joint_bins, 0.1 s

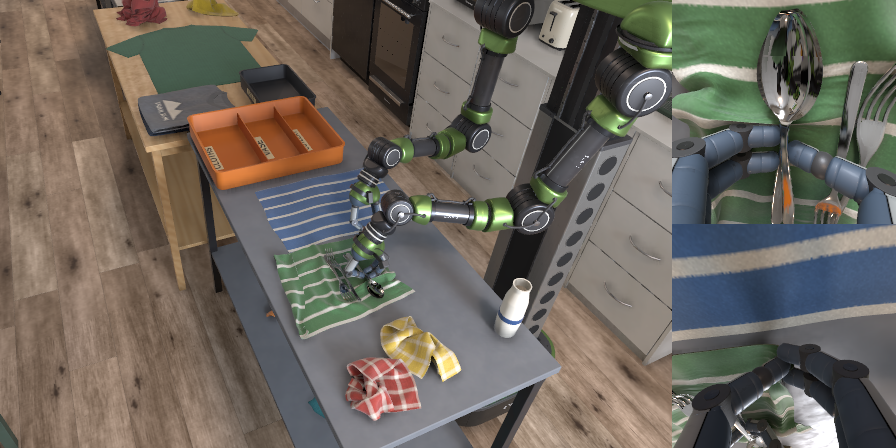R joints -9 -3 105 8 -60 -161, 508 -97 25, 0 34 -94, -100 8 3, 0, tips 0 -3 142, 12 3 144, -12 5 144. L joints -21 14 83 -16 -60 -155, 593 52 7, 0 0 -100, 100 1 0, 2, tips 0 9 128, 12 -10 130, -12 -10 130. Torso joints 677. Base. Camera 1150 924 1083, -35 -67 -65, -90 42 5

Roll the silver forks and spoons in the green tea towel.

128 128 128 128 128 128 0 128 128 128 128 128 128 128 128 128 128 128 129 128 127 128 1 128 128 128 128 128 128 128 128 128 128 128 128 128
